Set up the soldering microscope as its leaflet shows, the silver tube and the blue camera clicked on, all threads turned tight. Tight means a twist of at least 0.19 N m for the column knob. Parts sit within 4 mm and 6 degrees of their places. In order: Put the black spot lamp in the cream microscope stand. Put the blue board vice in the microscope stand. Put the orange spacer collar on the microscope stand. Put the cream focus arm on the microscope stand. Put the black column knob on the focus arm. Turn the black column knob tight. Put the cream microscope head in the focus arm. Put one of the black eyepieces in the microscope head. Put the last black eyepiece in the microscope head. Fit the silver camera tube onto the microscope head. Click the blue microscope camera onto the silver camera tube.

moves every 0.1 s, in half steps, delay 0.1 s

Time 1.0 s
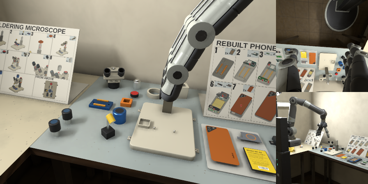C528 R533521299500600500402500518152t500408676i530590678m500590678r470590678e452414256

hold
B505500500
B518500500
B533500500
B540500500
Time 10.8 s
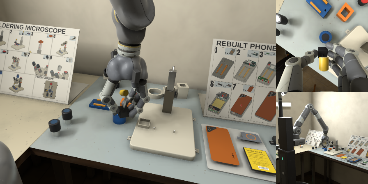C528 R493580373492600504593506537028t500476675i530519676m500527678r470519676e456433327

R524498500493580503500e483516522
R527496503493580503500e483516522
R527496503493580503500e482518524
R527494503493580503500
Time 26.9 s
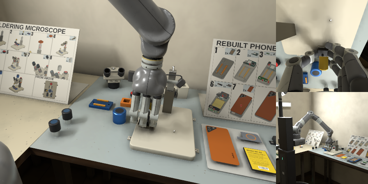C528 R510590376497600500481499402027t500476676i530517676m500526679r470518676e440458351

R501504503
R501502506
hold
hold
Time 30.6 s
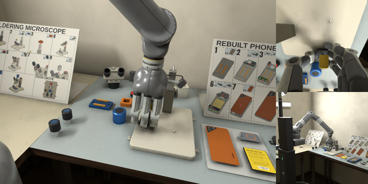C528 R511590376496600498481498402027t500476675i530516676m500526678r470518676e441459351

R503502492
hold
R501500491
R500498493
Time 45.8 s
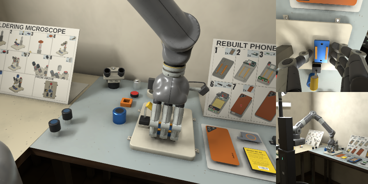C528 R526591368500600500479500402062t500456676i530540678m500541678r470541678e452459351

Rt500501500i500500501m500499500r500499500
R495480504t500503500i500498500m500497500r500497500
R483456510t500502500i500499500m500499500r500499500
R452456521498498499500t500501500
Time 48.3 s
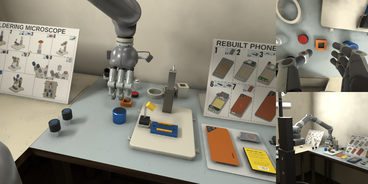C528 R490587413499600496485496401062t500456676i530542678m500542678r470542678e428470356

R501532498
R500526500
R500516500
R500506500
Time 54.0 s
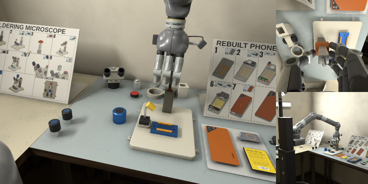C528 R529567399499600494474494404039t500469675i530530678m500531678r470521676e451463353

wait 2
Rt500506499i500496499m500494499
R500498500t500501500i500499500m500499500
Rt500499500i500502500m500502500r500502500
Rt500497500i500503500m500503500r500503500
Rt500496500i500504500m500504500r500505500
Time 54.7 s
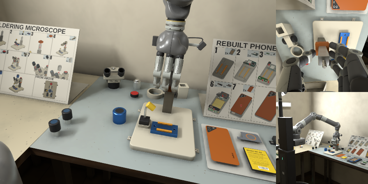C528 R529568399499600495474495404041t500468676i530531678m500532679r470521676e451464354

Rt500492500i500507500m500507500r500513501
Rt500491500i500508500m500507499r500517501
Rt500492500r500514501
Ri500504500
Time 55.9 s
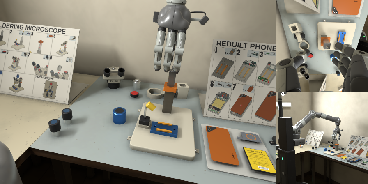C528 R528550403500600495476495403078t500449676i530550678m500550678r470550678e451458350

R533514594502482482500
R528558587501482481500
R527588567503482481500
R529602551503482481500
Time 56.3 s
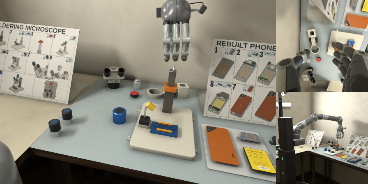C528 R536546422512599497488498401078t500448676i530550678m500550678r470550678e458470356

R526602540504484483500
R524592528502490489500
R523576520502492494500
R517556511
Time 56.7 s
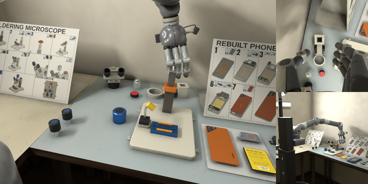C528 R543570433525597499501499400078t500448676i530550678m500550678r470550678e461485361

R508538506
R506520502
R503508499500500500500
hold
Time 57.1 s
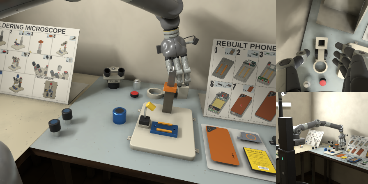C528 R546578434526597501503500400078t500448676i530550678m500550678r470550678e464491362

R500500500
hold
hold
R504516501t500505500i500495500m500495500r500495500
R509534501
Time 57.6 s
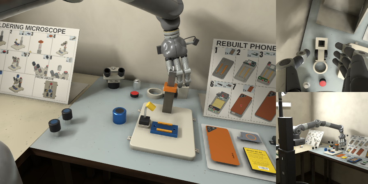C528 R546579434526597500503500400078t500448676i530550678m500550678r470550678e464491362

R512542501t500505500i500495500m500495500r500495500
R509540501t500505500i500495500m500495500r500495500
R507532500t500505500i500495500m500495500r500495500
R507528500t500505500i500495500m500495500r500495500
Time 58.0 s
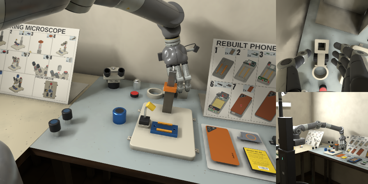C528 R548587435526597500503499400068t500453676i530545678m500544678r470544678e467497362

R504518501t500505500i500495500m500495500r500495500
R503510499t500505500i500495500m500495500r500495500
Rt500505500i500495500m500495500r500495500
R500500500t500505500i500495500m500495500r500495500
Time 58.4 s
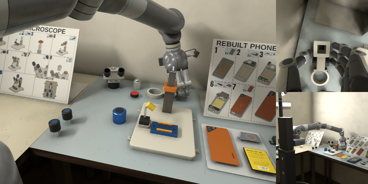C528 R549591435526597500503500400057t500458676i530539678m500538678r470539678e469500362

Rt500505500i500495500m500495500r500495500
Rt500505500i500495500m500495500r500495500
Rt500505500i500495500m500495500r500501500
Rt500499500i500495500m500495500
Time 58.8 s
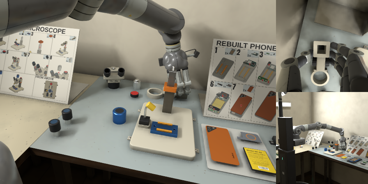C528 R549591435526597500503500400047t500463676i530534678m500533678r470535678e469500362

Rt500499500i500495500m500495500
Rt500506498i500498499m500498499r500497499
Rt500518495i500493498m500493498r500491498
Rt500528491i500489496m500488496r500486497
Rt500530490i500486496m500486496r500485497
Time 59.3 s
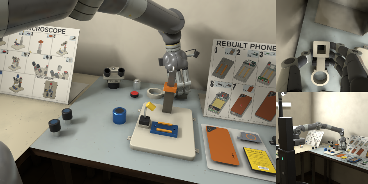C528 R549591435526597500503500400042t500465676i530529678m500530678r470535678e469500362

Rm500485496r500484497
Ri500486496
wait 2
R496474499
R488446499
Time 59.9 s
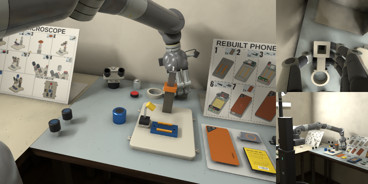C528 R549591435525597500503499400040t500466675i530529678m500529678r470534678e469500362

R478416497500494500500
R470398492497484501500e457426495
R466388487496470502500e455414489
R464386478497456505500e462400477
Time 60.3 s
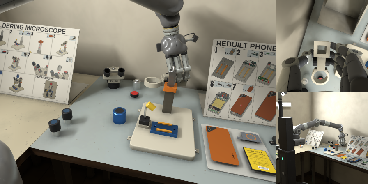C528 R545576434526597501508499400040t500466675i530529678m500529678r470535678e462488361

R469392464500446507500e474384460
R471400454502440508500e485378447
R474416439503440509500e489386437
R477430427504442508500
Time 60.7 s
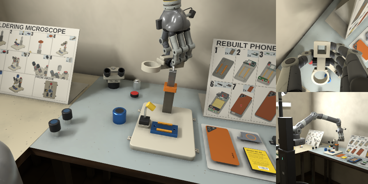C528 R537551426518598512551501414040t500466675i530529678m500529678r470535678e455463353

R478444418507442504500
R474450410508440503500
R473458404506442499500
R482462406501448496500
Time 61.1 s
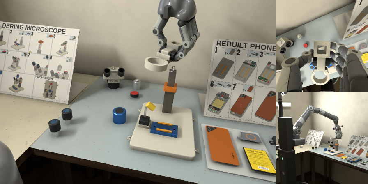C528 R531540407508597524584506446040t500466675i530529678m500529678r470535678e454439334

R494478419497454493500
R508516452496464492500
R517544482496476495500
R512544496497488498500
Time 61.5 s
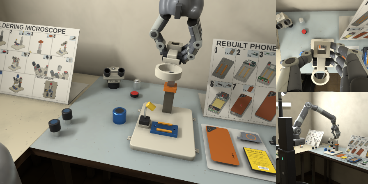C528 R530538393506596526596501473040t500466675i530529678m500529678r470535678e456429320

R506524499498494499500
R499506497
hold
R500498500
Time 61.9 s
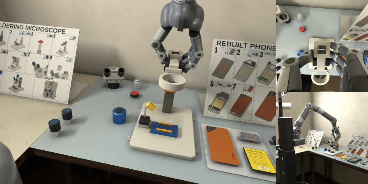C528 R531545393506597525598500479040t500466675i530529678m500529678r470535678e459431322

hold
Rr500483495
hold
R500496500497500501500
R499498502496502499500
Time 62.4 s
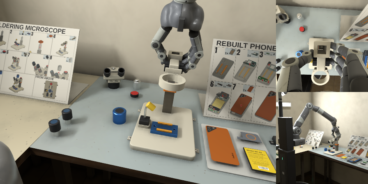C528 R531545393506597525598500479040t500466675i530529678m500529678r470534678e459431322

R497500501494502498500
R497500501
R499502497
R501506498
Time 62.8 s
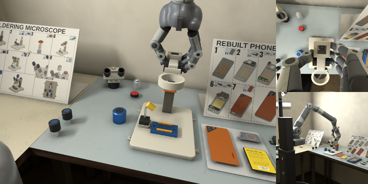C528 R531546393507597522598498478040t500466675i530529678m500529678r470534678e458432324

R501508498
R498508499
R498508499
R498506499
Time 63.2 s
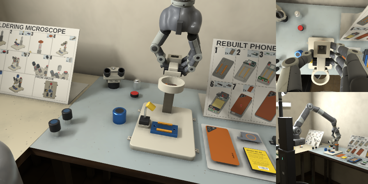C528 R531548393507597522598498478040t500466675i530529678m500529678r470534678e458432325

hold
hold
hold
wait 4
R498510499
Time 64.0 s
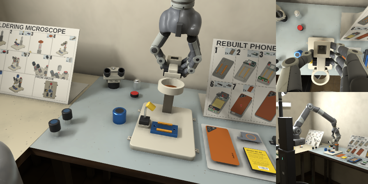C528 R531549393507597522598498478040t500466675i530529678m500529678r470534678e459433325

R498526499
R498538499
R497538501
R498530499
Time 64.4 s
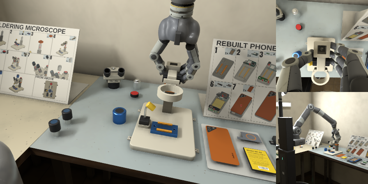C528 R531555393507597522598498478040t500466675i530529678m500529678r470534678e460434327

R498520499
R497510498
R498502499
hold
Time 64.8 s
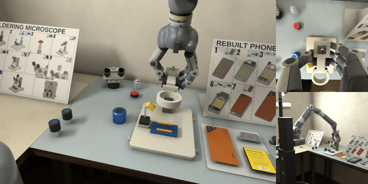C528 R531560393507597522598498478040t500466675i530529678m500530678r470534678e461436329

hold
R497500501t500516496i500495499m500488497r500490498
Rt500504503i500512504m500506503r500513504
Rt500474508i500553502m500527505r500547502
Rt500447502i500582487m500550502r500577486
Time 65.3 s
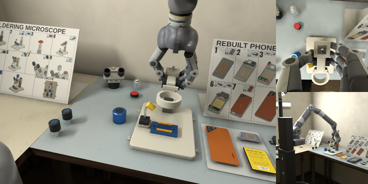C528 R531560393507597522598498478042t500466676i530532679m500531679r470537679e461436329

Rt500444497i500570482m500552497r500568480
Ri500538483r500544478
Ri500516489m500516496
R501500498t500494498i500509492r500510492
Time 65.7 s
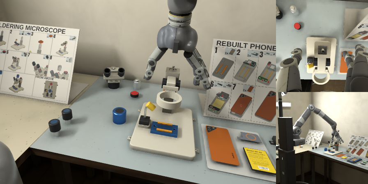C528 R531560393507597522598498478147t500415679i530613667m500585680r470615665e461436329

Rt500496498i500509492
R501488503t500506499m500492500
R501466510500498500500t500510499m500488500r500501499
R492474530497490498500t500511499m500490499
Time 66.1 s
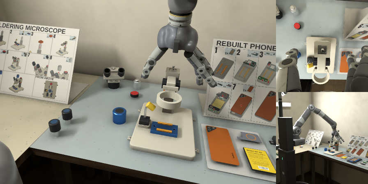C528 R531559393507597522598498478152t500410677i530623658m500588679r470624657e461436329

R479510560492478497500t500509499m500491499
R464536586488466497500t500508500m500490500
R452536600485456497500t500507500m500488500
R442528601485450497500t500506500m500488500
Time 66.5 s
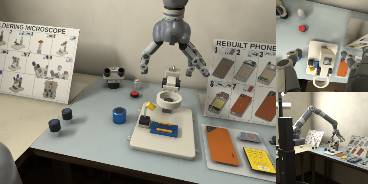C528 R528558402505598519599496490131t500422676i530624657m500575678r470625657e460442335

R440528597485446497500t500506500m500489500
R435540582487448498500t500507500m500488500
R430556557488452499500t500508500m500488500
R434564530490460501500t500509500m500488500
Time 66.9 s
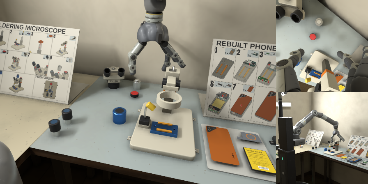C528 R513567426502600506594496534106t500430676i530624657m500559678r470625657e459457348

R449564511493470503500t500509500m500488500
R468554500496482502500t500509500m500495500
R486538500499490502500t500509500m500495500
R494522498t500509500m500496500
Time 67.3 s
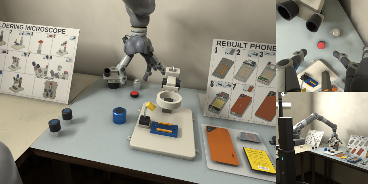C528 R502580430500600500583500556084t500439676i530624657m500546678r470625657e458465354

R498508499500500500500t500509500
Rt500510500m500498500
Rt500502499m500494499r500499501
Rt500511498i500496504m500480496r500496504
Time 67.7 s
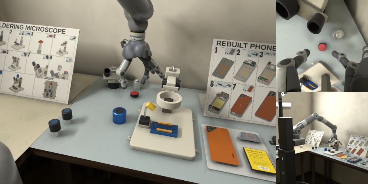C528 R501583429500600500582500557072t500448676i530624657m500543678r470625657e458467354

Rt500501500i500501500m500499500r500499500
Rt500503500m500506501r500501499
Rr500503497
Rr500503497
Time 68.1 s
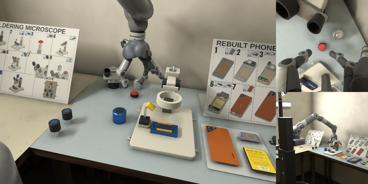C528 R501583429500600500582500557056t500454676i530623658m500534677r470621660e458467354

R503500499r500504496
hold
Rm500501500
hold
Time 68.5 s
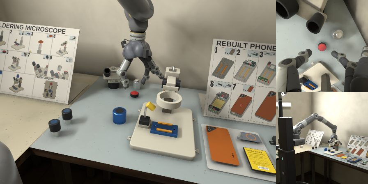C528 R501583429500600500582500557064t500455676i530624657m500542678r470621660e458467354

hold
R502518501t500505500m500495500r500504497
R502534501
R502542501t500505500m500495500
R502540501t500505500m500495500
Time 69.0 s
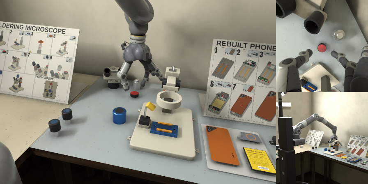C528 R501587430500600500582500557059t500457676i530624657m500539678r470623658e459469355

R501536498t500505500m500495500
R500526500t500505500m500495500
R498516499t500505500m500495500
R498508499t500505500m500495500
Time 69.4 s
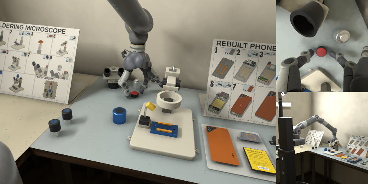C528 R502595430500600500582500557048t500462676i530624657m500534678r470625657e460474357

R500504500t500505500m500495500
Rt500505500m500495500
Rt500505500m500495500
Rt500505500m500495500
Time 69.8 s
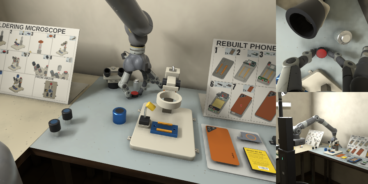C528 R502596430500600500582500557037t500468676i530624657m500528678r470625657e460474357

Rt500502499m500497499
R500500500t500505498i500497502m500490497r500496503
Rt500509497i500493506m500484495r500493506
Rt500511497i500493506m500482494r500493506
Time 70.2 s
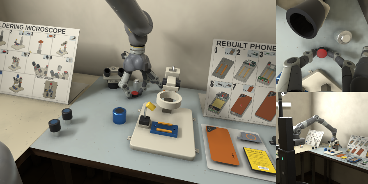C528 R502596430500600500582500557034t500470676i530624657m500527678r470625657e460474357

Rt500512497i500492506r500492506
Ri500492506m500483494r500492506
R501496498i500492506r500492506e493498500
R502474497i500492505r500492505
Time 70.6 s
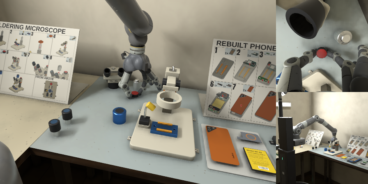C528 R502596430500600500582500557032t500470676i530614665m500525678r470614665e460474357

R504450493500498500500i500492505r500492505
R514426483500490500500i500493504r500492505
R521412473500480500500i500492504r500492505
R529402464500466500500
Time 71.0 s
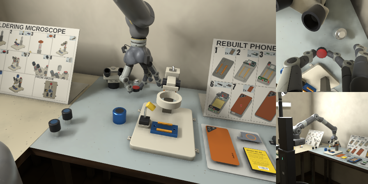C528 R503586428500600500580500560032t500470676i530605671m500525678r470605672e459467354

R533400457500454500500i500494503r500497501
R539402454500446500500i500494502r500499500
R545406448497444501500
R554414442497442501500r500497501
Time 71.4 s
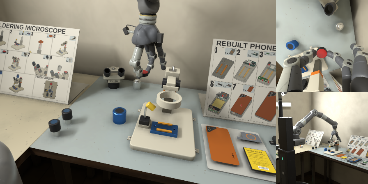C528 R510564419500600502556498583031t500470676i530597675m500525678r470599675e462451343

R560424439497442501500
R561430438498446499500r500496501
R559440441500454500500
R551466453499464502500
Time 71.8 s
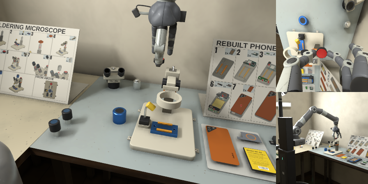C528 R523547406501600501516499599031t500471676i530594676m500525678r470595676e469440331

R541496467497474501500
R526516483498486499500
R509520494500494500500
R500514500
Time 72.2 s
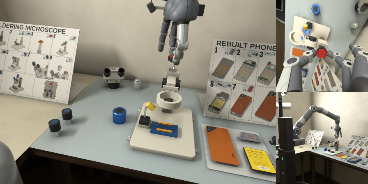C528 R531543398500600501496499600031t500471676i530594676m500525678r470594676e474438326

R501506503498500499500
hold
hold
hold
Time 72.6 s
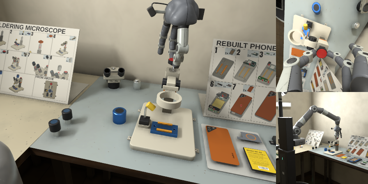C528 R532546398500600500494500600031t500471676i530594676m500525678r470594676e474439327

hold
R500502500502500501500
R502504501
R503504499
R500506500
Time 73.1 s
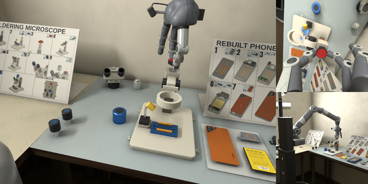C528 R532546398500600501494499600031t500471676i530594676m500525678r470594676e474439327

R500508500
R500510500
R500510500
R500510500
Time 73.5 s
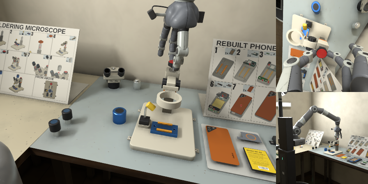C528 R532548398500600501494499600031t500471676i530594676m500525678r470594676e475440327

hold
hold
hold
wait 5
R498500499499522502500
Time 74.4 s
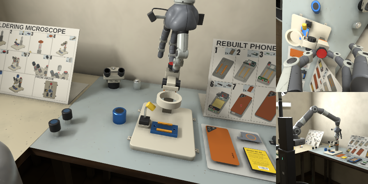C528 R532549398500600501494499600031t500470676i530594676m500525678r470594676e475440327

R498500499499548502500
R497500501500574500500
R497500501500594500500
R497500501499602502500
